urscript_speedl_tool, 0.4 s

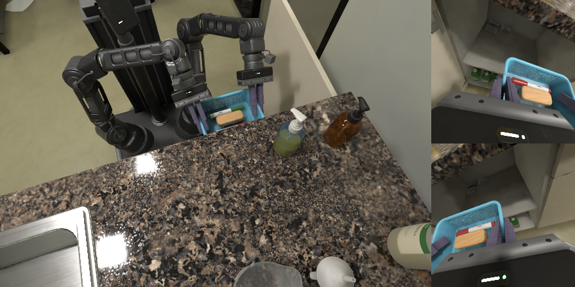R -56 767 399, 32 69 -65, -94 15 -31, 11. L 132 768 460, 12 68 -72, -94 -16 -31, 11. Camera 1547, -2 91 40, 100 2 0

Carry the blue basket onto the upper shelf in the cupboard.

speedl(in_tool([0.002, 0.020, 0.188, 0.00, 0.00, 0.00]), a=5) # right
rq_move(237) # right
speedl(in_tool([0.003, -0.020, 0.188, 0.00, 0.00, 0.00]), a=5) # left
rq_move(237) # left
